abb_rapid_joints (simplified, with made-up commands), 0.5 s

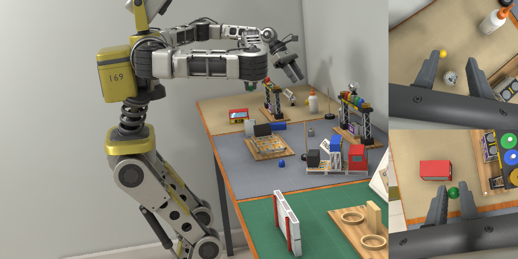R joints 82 24 -82 107 -91 67 -8, 387 61 147, 0 51 -86, 100 -1 -1, 17. L joints 92 47 -103 75 -69 48 -29, 605 221 113, 37 -44 -82, -76 -65 1, 40. Torso joints 377. Base. Camera 73 -1685 542, 5 96 -29, 99 -9 -14
T_ROB_R: MoveAbsJ [82.1,24.2,-81.7,107.1,-91.0,66.6,-7.8], v10, fine, tool0;
T_ROB_R: g_MoveTo 17.3;
T_ROB_L: MoveAbsJ [92.2,46.9,-102.6,75.1,-68.7,48.1,-29.3], v10, fine, tool0;
T_ROB_L: g_MoveTo 40.0;
Set_torso [377.5];
Set_base [0.0,0.0,0.0];

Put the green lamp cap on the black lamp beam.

T_ROB_R: MoveAbsJ [85.6,13.9,-81.0,87.8,-93.2,67.0,-2.3], v200, fine, tool0;
T_ROB_R: g_MoveTo 14.8;
T_ROB_L: MoveAbsJ [92.2,44.5,-111.0,78.1,-83.2,36.4,-1.8], v100, fine, tool0;
